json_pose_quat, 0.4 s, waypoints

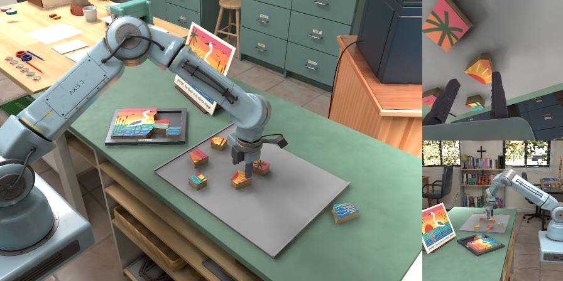R 555 -297 63, 0 0 -100, -32 -95 0, 55. Base. Camera -91 -781 754, 58 56 -59, 69 -73 -1
{"arm": {"position": [0.555, -0.297, 0.063], "rotation": [0.001, 0.986, -0.164, -0.001], "gripper": 0.055}, "base": [0.000, 0.000, 0.000]}

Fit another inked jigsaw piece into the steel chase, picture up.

{"arm": {"position": [0.555, -0.296, 0.054], "rotation": [0.000, 0.988, -0.156, 0.001]}}
